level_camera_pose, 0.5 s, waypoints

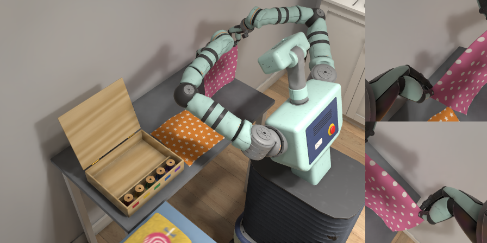R 222 1100 1536, -1 100 0, -74 -1 68, 0, tips 13 33 103, 18 44 104, 4 45 105. L 80 1100 1384, -1 100 0, 73 1 -68, 0, tips 13 -33 103, 17 -45 104, 4 -44 104. Base. Camera 1332, -1 72 69, 100 1 0
R555775634499600500426499568000t500500500i500500500m500500500 L520775596499600500573501432000t500500500i500500500m500500500 B500500500

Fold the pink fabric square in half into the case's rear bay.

R546758624497600504433495574000t502511496i499493497m500497498 L508758589497600504567505426000t501491496i499507497m500501499
